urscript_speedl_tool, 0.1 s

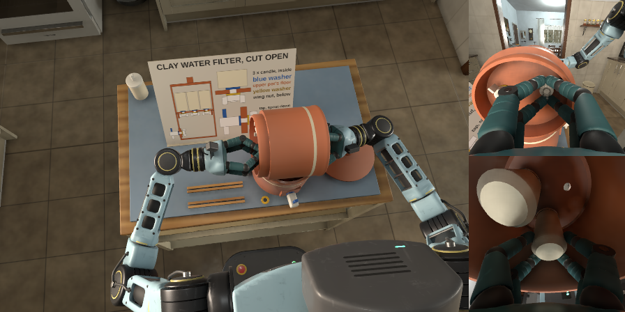R 179 840 299, -92 -21 -33, 4 80 -60, 39, tips 19 -24 130, 19 31 130, -19 23 130, -19 -16 131. L 55 835 285, 100 4 9, 9 -2 -100, 0, tips 19 5 129, 19 -9 131, -19 -6 130, -19 8 131. Base. Camera 1941, 0 95 32, 100 0 0

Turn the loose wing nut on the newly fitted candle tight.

speedl(in_tool([0.000, 0.000, 0.000, 0.00, 0.00, 0.00]), a=5) # right
rq_move(200) # right
set_thumb([0.000, 0.000, 0.000]) # right
set_index([0.000, 0.000, 0.000]) # right
set_middle([0.000, 0.000, 0.000]) # right
set_ring([0.000, 0.000, 0.000]) # right
speedl(in_tool([0.000, 0.003, 0.000, 0.01, -0.01, 0.71]), a=5) # left
rq_move(254) # left
set_thumb([0.000, 0.000, 0.000]) # left
set_index([0.000, 0.000, 0.000]) # left
set_middle([0.000, 0.000, 0.000]) # left
set_ring([0.000, 0.000, 0.000]) # left
set_base([0.000, 0.000, 0.00])
